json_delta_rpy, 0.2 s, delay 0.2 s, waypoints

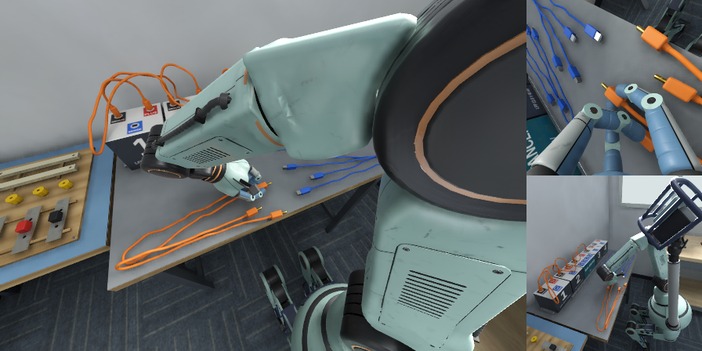R 336 80 35, -2 -64 -77, 3 77 -64, 21, tips 0 28 102, 13 3 149, -13 3 149. Base. Camera 87 180 447, 54 -24 -81, -41 -91 0

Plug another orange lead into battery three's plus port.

{"arm": {"position": {"x": -17.6, "y": -16.0, "z": 72.6}, "rotation": {"roll": 3.3, "pitch": -14.1, "yaw": -0.8}, "grip": 0.05, "thumb": {"thumb_x": 0.0, "thumb_y": 0.4, "thumb_z": -0.1}, "index": {"index_x": -15.7, "index_y": -2.5, "index_z": -6.8}, "middle": {"middle_x": 15.2, "middle_y": -2.6, "middle_z": -6.5}}, "base": {"forward": -0.1, "left": 0.0, "turn_left": 0.0}}
